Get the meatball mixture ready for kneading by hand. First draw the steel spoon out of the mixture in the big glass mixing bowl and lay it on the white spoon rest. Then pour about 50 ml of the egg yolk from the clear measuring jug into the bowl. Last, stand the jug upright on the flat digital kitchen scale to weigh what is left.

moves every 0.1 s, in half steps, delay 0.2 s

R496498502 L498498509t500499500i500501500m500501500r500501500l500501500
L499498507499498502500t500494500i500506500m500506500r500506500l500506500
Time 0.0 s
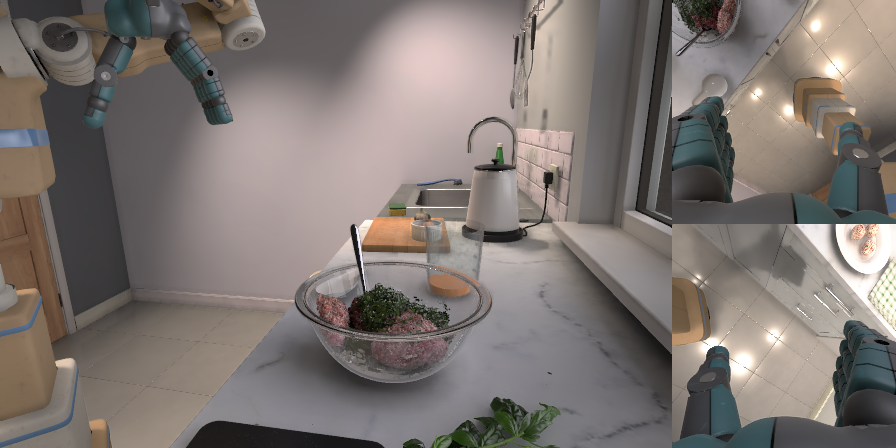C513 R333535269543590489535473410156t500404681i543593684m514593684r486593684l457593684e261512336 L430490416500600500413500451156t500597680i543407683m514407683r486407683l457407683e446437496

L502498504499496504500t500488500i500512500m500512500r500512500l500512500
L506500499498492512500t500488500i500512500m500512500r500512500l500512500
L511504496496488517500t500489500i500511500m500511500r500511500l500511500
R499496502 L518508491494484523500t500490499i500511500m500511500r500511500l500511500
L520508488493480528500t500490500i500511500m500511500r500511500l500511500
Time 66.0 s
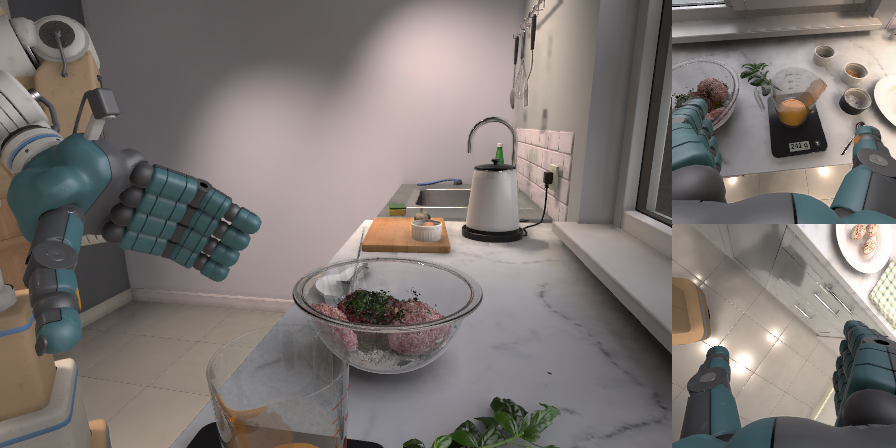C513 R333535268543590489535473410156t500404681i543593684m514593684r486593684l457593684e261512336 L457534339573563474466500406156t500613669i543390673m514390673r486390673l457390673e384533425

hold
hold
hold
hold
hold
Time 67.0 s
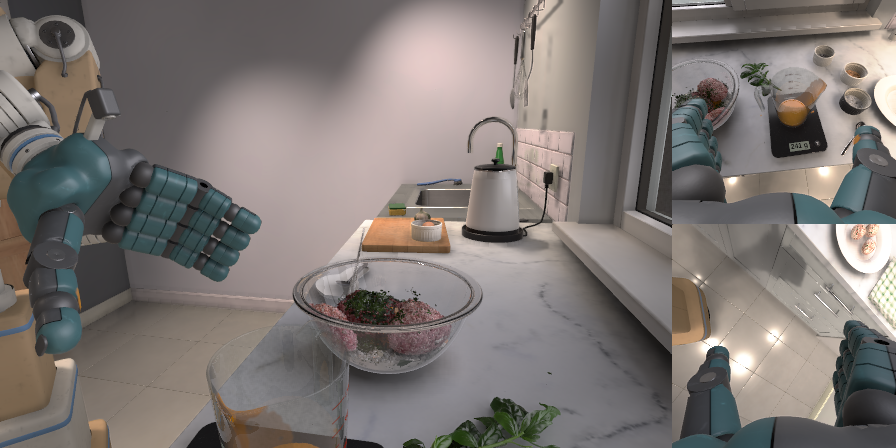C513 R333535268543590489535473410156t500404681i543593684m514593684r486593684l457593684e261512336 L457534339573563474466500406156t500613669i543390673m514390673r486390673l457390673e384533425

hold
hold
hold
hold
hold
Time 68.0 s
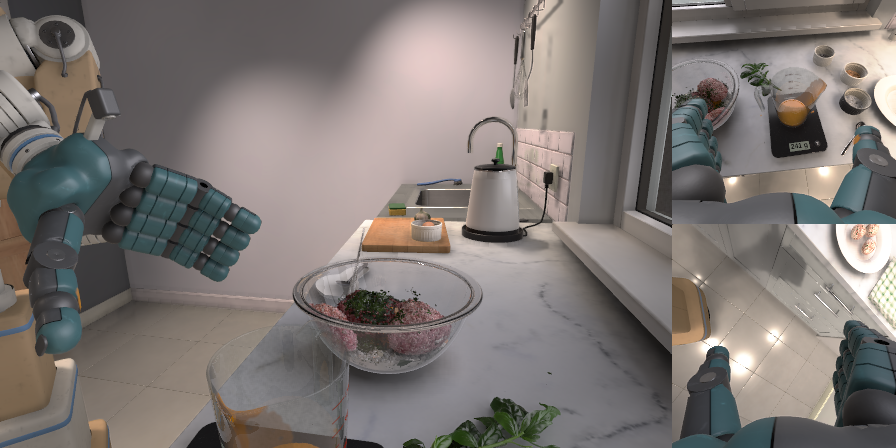C513 R333535268543590489535473410156t500404681i543593684m514593684r486593684l457593684e261512336 L457534339573563474466500406156t500613669i543390673m514390673r486390673l457390673e384533425

L558544486498502496500t500499500i500501500m500501500r500501500l500501500
L566554482498502496500t500496502i500502501m500502501r500502501l500502501
L568556481t500493504i500504502m500504502r500504502l500504502
L562552484497502497500t500487507i500506503m500506503r500506503l500506503
L551546488t500486507i500506503m500506503r500506503l500506503
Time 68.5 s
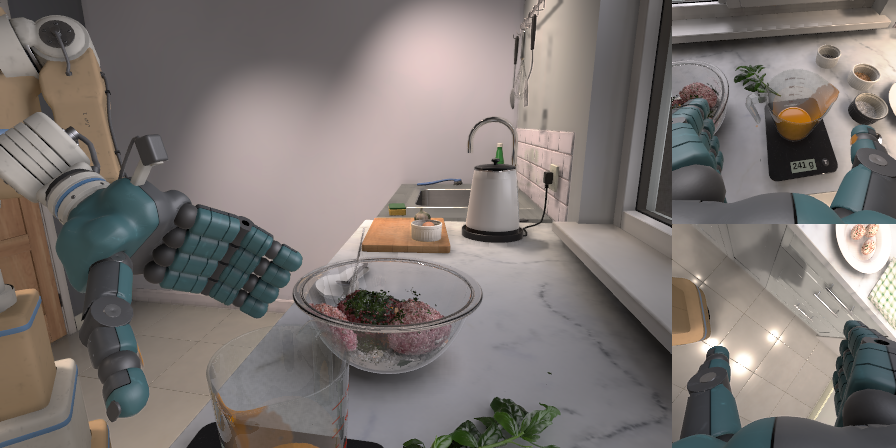C513 R333535268543590489535473410156t500404681i543593684m514593684r486593684l457593684e261512336 L471547334574562473465500406156t500609672i543392674m514392674r486392674l457392674e393532426

L536538494
L524526493t500504500i500501503m500501503r500501503l500501503
L513518497t500512494i500495498m500495498r500495498l500495498
L506510499t500513493
L502502501
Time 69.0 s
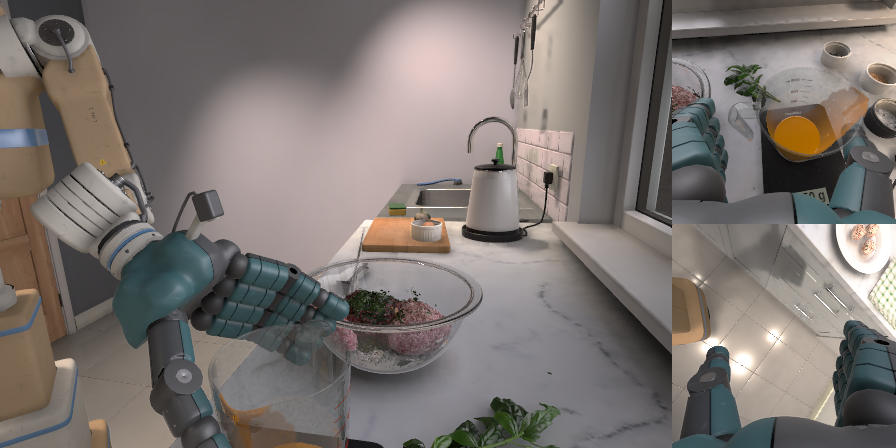C513 R333535269543590489535473410156t500404681i543593684m514593684r486593684l457593684e260512336 L482558330574561471464500407156t500600678i543398677m514398677r486398677l457398677e400528426

hold
Lt500502499
hold
L499496504501500498500
Lt500499501i500499500m500499500r500499500l500499500
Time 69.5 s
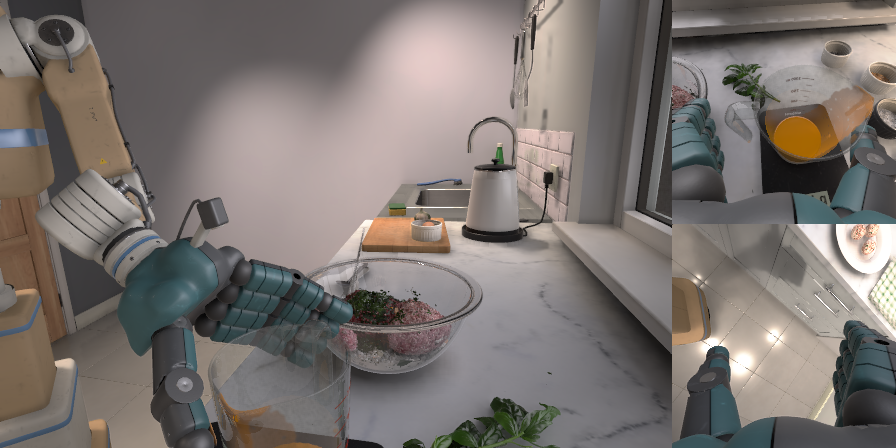C513 R333535269542590489535473410156t500404681i543593684m514593684r486593684l457593684e260512336 L483560329574561471464500407156t500610671i543393675m514393675r486393675l457393675e401528426

L499498502t500493504i500504503m500504503r500504503l500504503
Lt500493505
Li500505504m500505504r500505504l500505504
Lt500495503i500505503m500505503r500505503l500505503
Lt500492504i500505503m500505503r500505503l500505503
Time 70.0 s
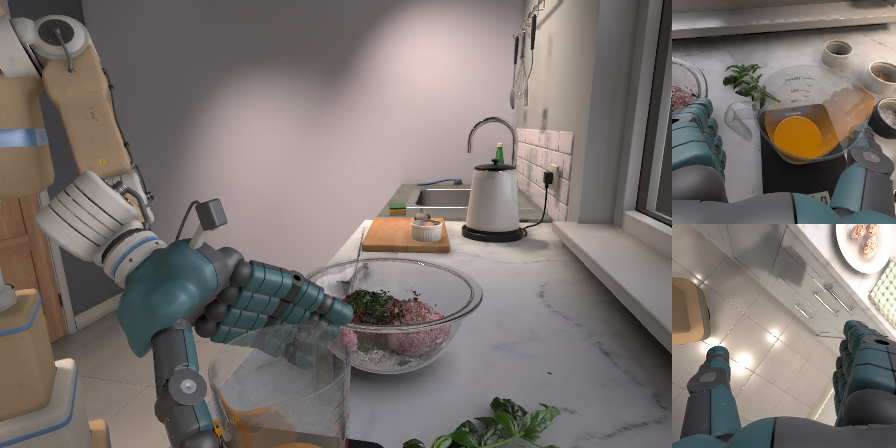C513 R333535269542590489535473410156t500404681i543593684m514593684r486593684l457593684e260512336 L483560329574560471464500407156t500606674i543396677m514396677r486396677l457396677e400528425

Lt500491504i500506503m500506503r500506503l500506503
Lt500494504i500505503m500505503r500505503l500505503
Lt500502499
Lt500504498i500503502m500503502r500503502l500503502
Li500504502m500504502r500504502l500504502
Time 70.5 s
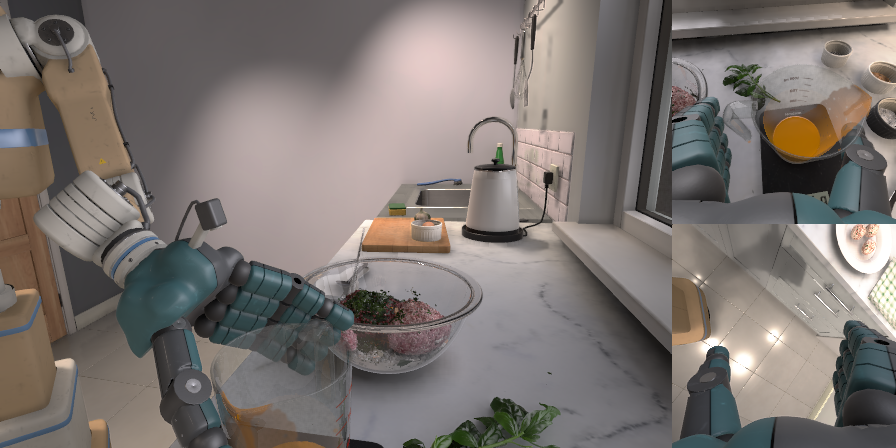C513 R333535269542590489535473410156t500404681i543593684m514593684r486593684l457593684e260512336 L483560329574560471464500407156t500599679i543403681m514403681r486403681l457403681e400528425

Li500504502m500504502r500504502l500504502
Li500504501m500504501r500504501l500504501
Li500504501m500504501r500504501l500504501
Li500505500m500505500r500505500l500505500
Li500505500m500505500r500505500l500505500
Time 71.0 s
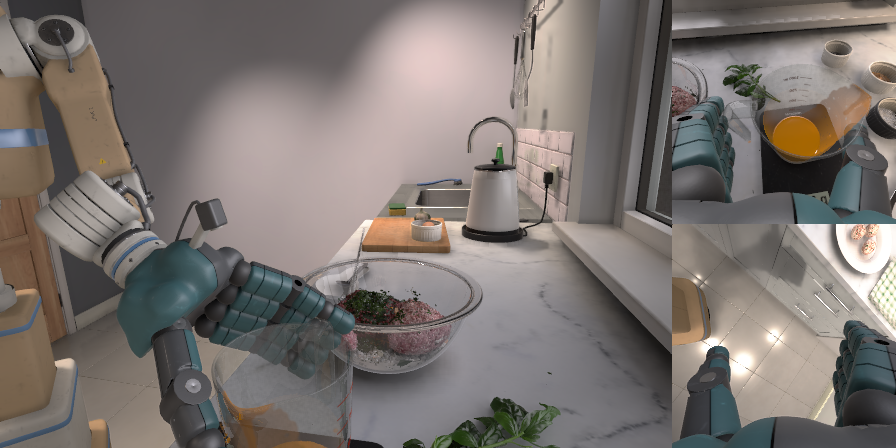C513 R333535269542590489535473410156t500404681i543593684m514593684r486593684l457593684e260512336 L483560329574560471464500407156t500602677i543408683m514408683r486408683l457408683e400528425

Li500504500m500504500r500504500l500504500
Li500505500m500505500r500505500l500505500
Li500505500m500499500r500505500l500505500
hold
Li500504500m500497500r500504500l500504500
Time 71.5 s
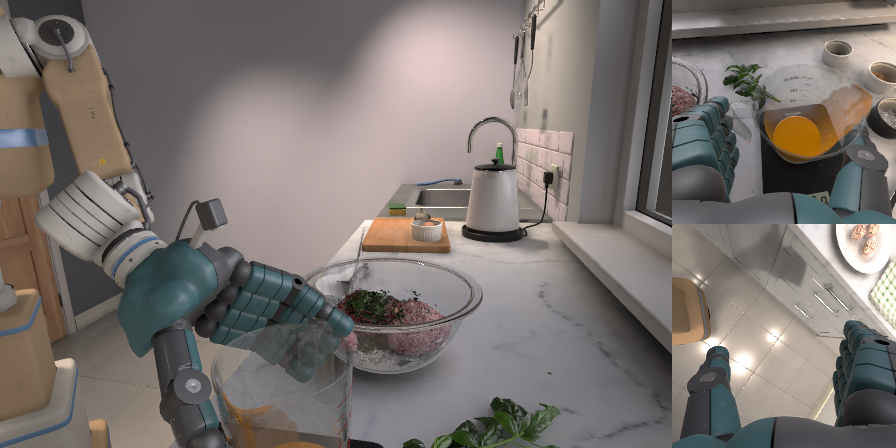C513 R333535269542590489535473410156t500404681i543593684m514593684r486593684l457593684e260512336 L483560329574560471464500407156t500603677i543415684m514415684r486415684l457415684e400528425

Li500504500r500504500l500504500
Li500504500r500504500l500504500
Li500504500r500504500l500504500
hold
Li500504500r500504500l500504500
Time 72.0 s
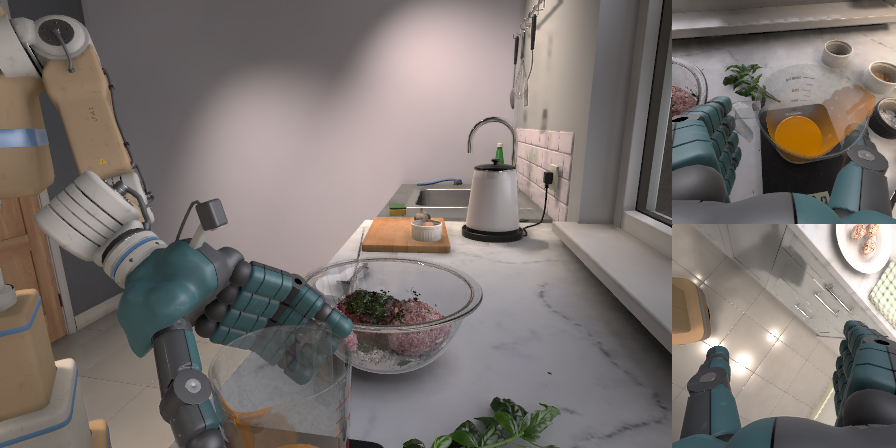C513 R333535269542590489535473410156t500404681i543593684m514593684r486593684l457593684e261512336 L483560329574560471464500407156t500603677i543418684m514418684r486418684l457418684e400528425

hold
hold
hold
Lt500494503i500501500m500501500r500501500l500501500
Lt500485507i500505501m500505501r500505501l500505501
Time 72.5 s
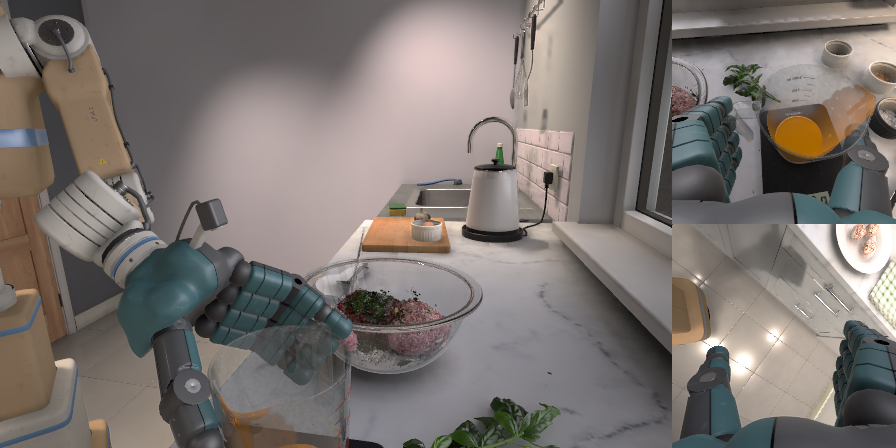C513 R333535269542590489535473410156t500404681i543593684m514593684r486593684l457593684e260512336 L483560329574560471464500407156t500603676i543419684m514419684r486419684l457419684e400528425

Lt500477510i500509502m500509502r500509502l500509502
Lt500476509i500510502m500510502r500510502l500510502
Li500511502m500512502
Lt500476509i500515502m500515502r500513502l500513502
hold
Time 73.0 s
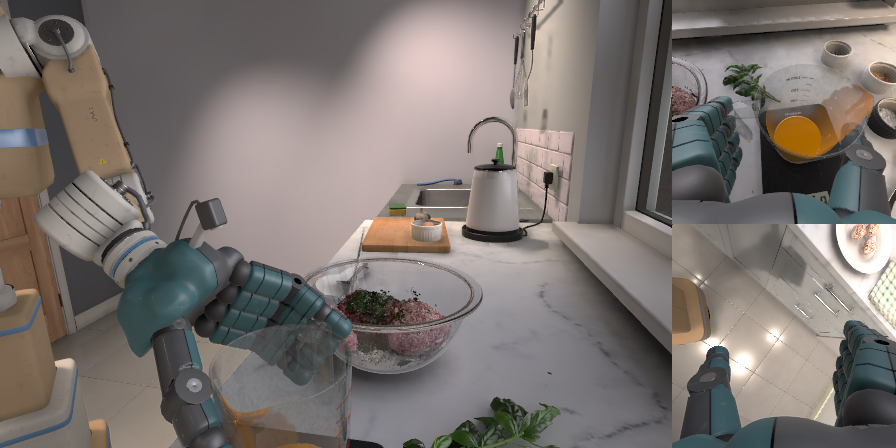C513 R333535269542590489535473410156t500404681i543593684m514593684r486593684l457593684e260512336 L483560329574560471464500407152t500598679i543419684m514419684r486419684l457419684e400528425

Lt500477509
hold
hold
hold
L497490503
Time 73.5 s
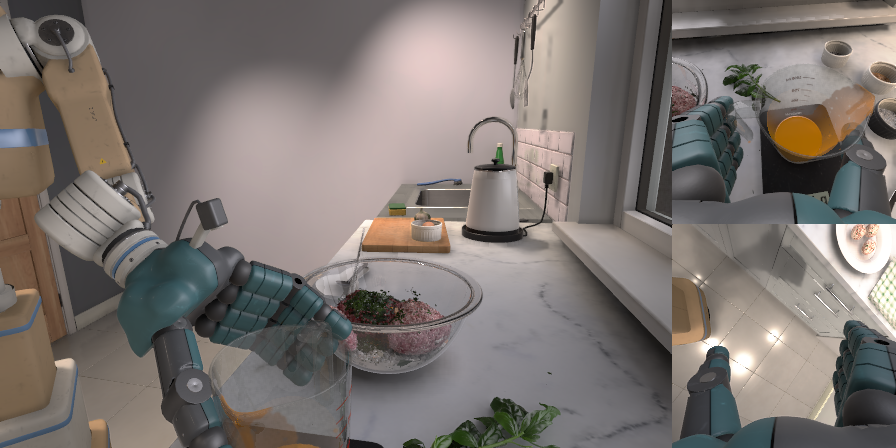C513 R333535269542590489535473410156t500404681i543593684m514593684r486593684l457593684e261512336 L483560329574560471464500407152t500599679i543421684m514420684r486421684l457421684e400528426

L495484503
L492470504
L492454506501500498500
L497438513507498498500
L503426518514496496500t500476509i500513502
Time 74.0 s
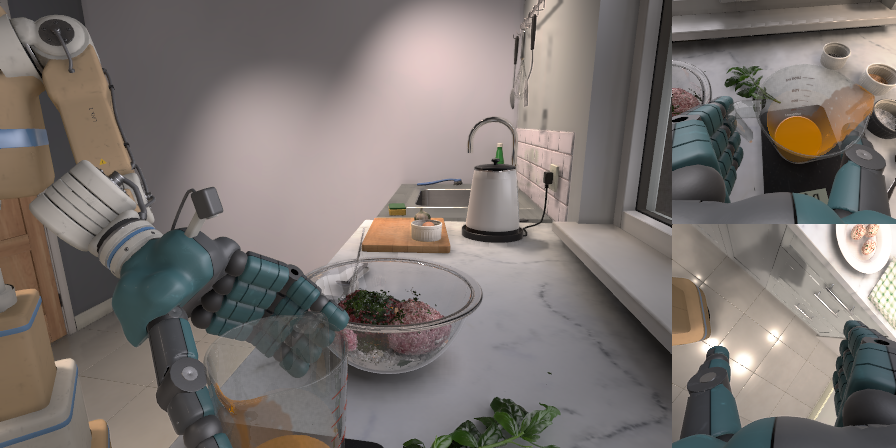C513 R333535268542590489535473410156t500404681i543593684m514593684r486593684l457593684e261512336 L482556330574560472464501407152t500599679i543421684m514420684r486421684l457421684e400528426

L513420529521494494500
L523420542528494492500
L531428557530494491500
L534436569533494491500
L536444579533494491500
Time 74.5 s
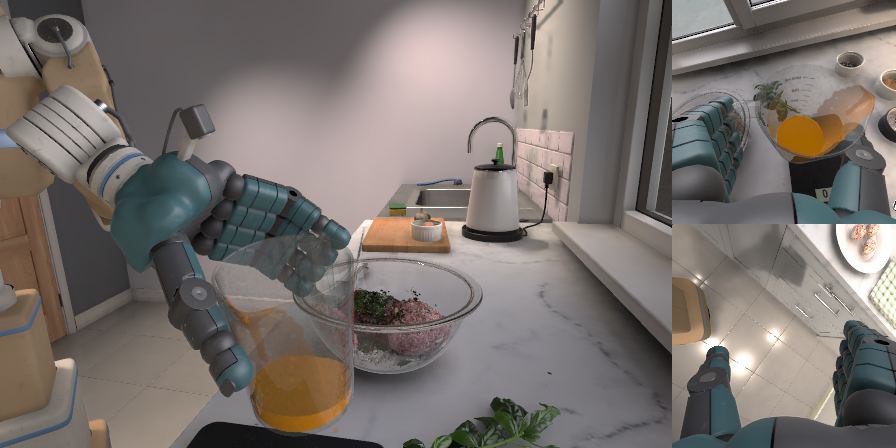C513 R333535268542590489535473410156t500404681i543593684m514593684r486593684l457593684e260512336 L485537338579560486468520407152t500599679i543421684m514420684r486421684l457421684e404524422

L537448585535494490500t500477509m500513502
L537452587535496490500
L537454585535496492500
L535460583533494491500
L532466584533494491500
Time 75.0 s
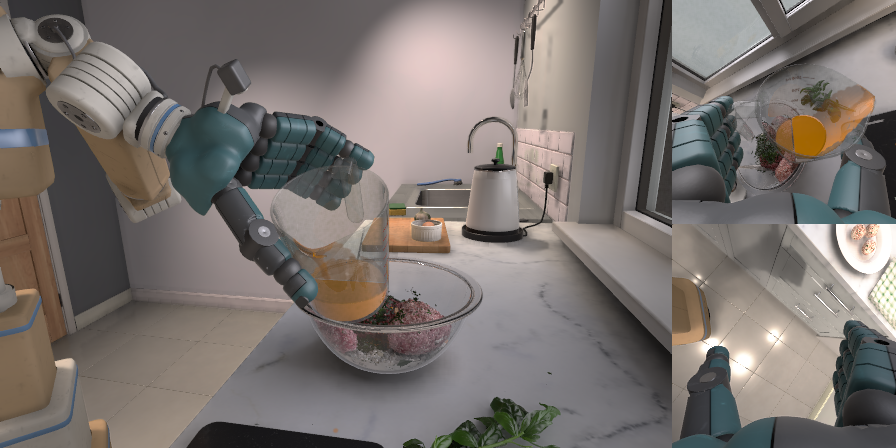C513 R333535269542590489535473410156t500404681i543593684m514593684r486593684l457593684e260512336 L496523360584554508474552418152t500599679i543421684m514420684r486421684l457421684e413521426

L532476584532496493500
L531482582530498491500t500478509m500514502
L528492583529498493500
L526498581529498493500
L528500580529498493500
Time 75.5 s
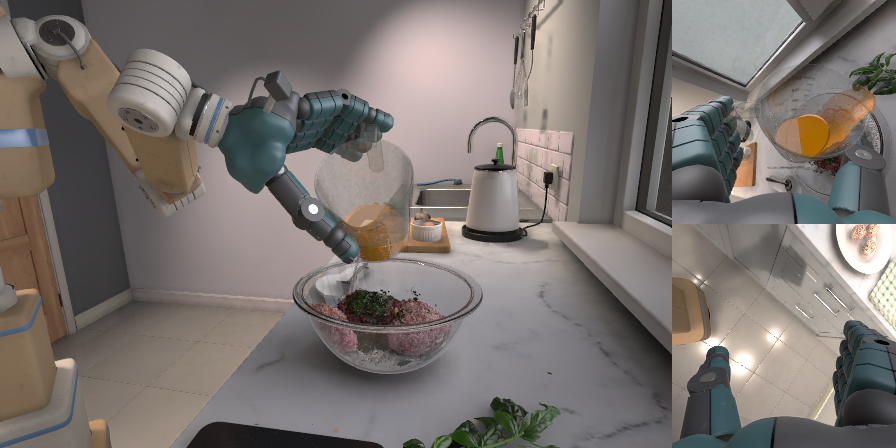C513 R333535269542590489535473410156t500404681i543593684m514593684r486593684l457593684e260512336 L506517383587542525481576438153t500600678i543421684m514421684r486421684l457421684e420521437

L526500578526498493500
L524498569524498493500
L517498558521498494500
L511496540515498497500
L505496525510498498500
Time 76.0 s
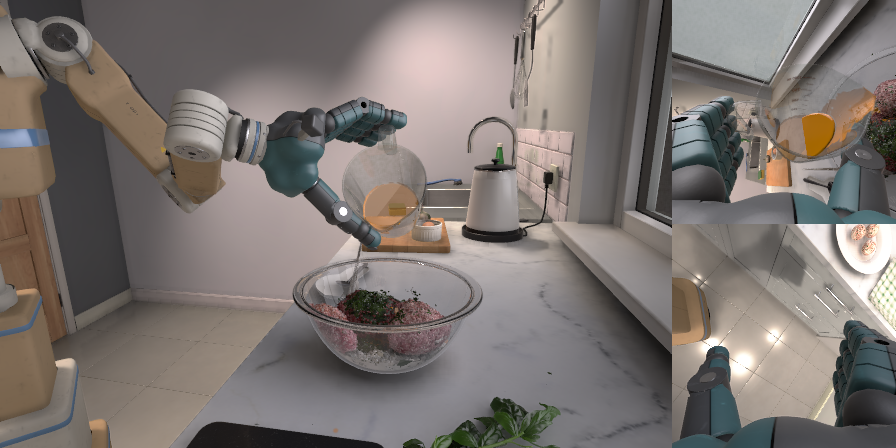C513 R334535269542590489535473410156t500404681i543593684m514593684r486593684l457593684e261512336 L514518403589530535487590459153t500600678i543421684m514421684r486421684l457421684e423522452

L500494513
hold
hold
Lt500478509
hold
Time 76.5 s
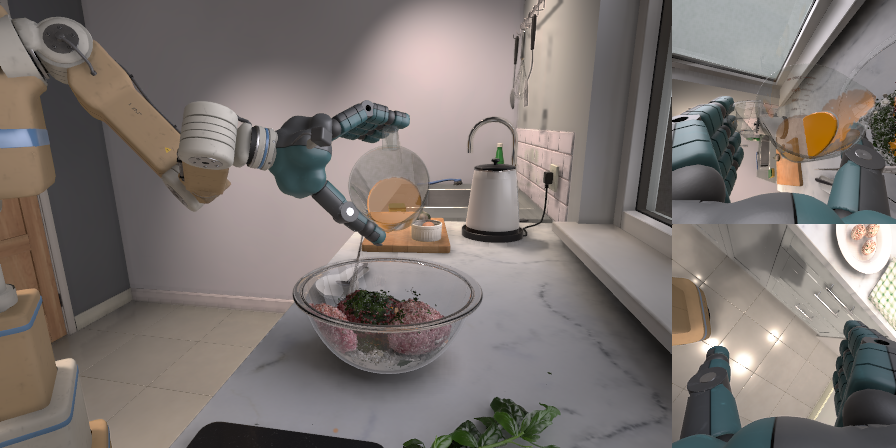C513 R334535269542590489535473410156t500404681i543593684m514593684r486593684l457593684e261512336 L516519408589526538488593464153t500600678i543421684m514421684r486421684l457421684e424522457

hold
hold
L496494499
hold
L494494501
